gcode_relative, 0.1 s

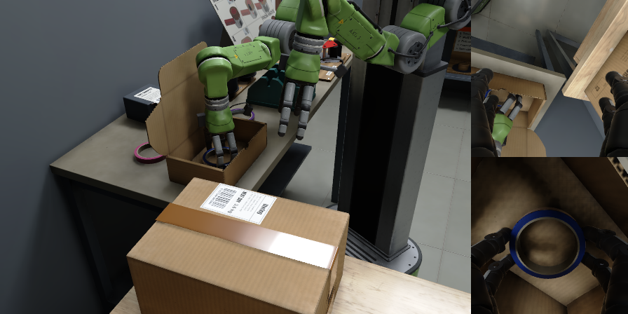R 534 -25 22, 0 0 -100, 29 96 0, 80, tips 19 -51 147, 18 46 147, -18 47 147, -18 -51 147. L 479 187 202, 26 0 -97, 62 77 17, 126, tips 18 74 147, 18 -74 147, -18 -74 147, -18 74 147. Base. Camera 1034 827 665, -45 -70 -55, -82 56 -5

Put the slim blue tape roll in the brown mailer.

T1 G91 G1 X0.0 Y0.0 Z0.0 A0.0 B0.0 C0.0 S80.3
T1 M100 (thumb) 0.0 -2.1 0.0
T1 M100 (index) 0.0 2.1 0.0
T1 M100 (middle) 0.0 2.1 0.0
T1 M100 (ring) 0.0 -2.1 0.0
T2 G91 G1 X0.3 Y0.0 Z-0.2
